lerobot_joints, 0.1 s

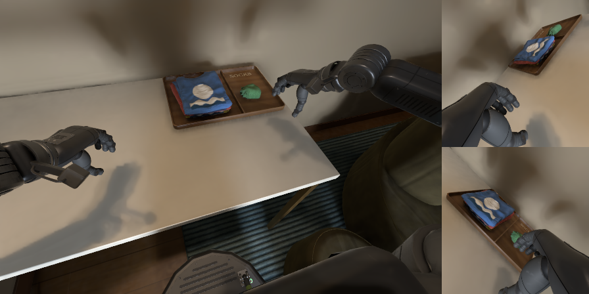R joints 78 84 -72 115 72 -48 25, 485 -332 954, 14 3 -99, 96 22 14, 79, tips 15 0 125, 21 94 126, 4 94 125, -12 94 122, -27 93 108. L joints 95 65 -93 137 49 -61 60, 422 189 934, 17 -8 -98, -90 40 -18, 43, tips 15 -18 125, 21 -76 125, 4 -76 126, -13 -76 122, -28 -79 109. Torso joints 242. Base. Head -17 49. Camera 108 16 1325, 56 -22 -80, -30 -95 5
{"right_j1.pos": 78.2, "right_j2.pos": 83.7, "right_j3.pos": -72.4, "right_j4.pos": 115.0, "right_j5.pos": 72.4, "right_j6.pos": -48.2, "right_j7.pos": 24.7, "right_grip.pos": 83, "right_thumb_x.pos": 14.6, "right_thumb_y.pos": -0.3, "right_thumb_z.pos": 124.7, "right_index_x.pos": 21.3, "right_index_y.pos": 94.2, "right_index_z.pos": 125.6, "right_middle_x.pos": 4.1, "right_middle_y.pos": 94.1, "right_middle_z.pos": 125.3, "right_ring_x.pos": -12.1, "right_ring_y.pos": 94.1, "right_ring_z.pos": 122.0, "right_little_x.pos": -26.9, "right_little_y.pos": 93.5, "right_little_z.pos": 107.6, "left_j1.pos": 95.3, "left_j2.pos": 64.6, "left_j3.pos": -92.5, "left_j4.pos": 137.5, "left_j5.pos": 48.5, "left_j6.pos": -60.9, "left_j7.pos": 59.5, "left_grip.pos": 45, "left_thumb_x.pos": 14.5, "left_thumb_y.pos": -17.6, "left_thumb_z.pos": 124.5, "left_index_x.pos": 21.3, "left_index_y.pos": -75.6, "left_index_z.pos": 125.5, "left_middle_x.pos": 3.6, "left_middle_y.pos": -76.0, "left_middle_z.pos": 125.5, "left_ring_x.pos": -13.0, "left_ring_y.pos": -76.3, "left_ring_z.pos": 121.6, "left_little_x.pos": -27.6, "left_little_y.pos": -78.7, "left_little_z.pos": 109.5, "t1.pos": 242.0, "forward.pos": 0.0, "left.pos": 0.0, "turn_left.pos": 0.0, "pan.pos": -17.3, "tilt.pos": 48.7}

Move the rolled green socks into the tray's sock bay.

{"done": true}
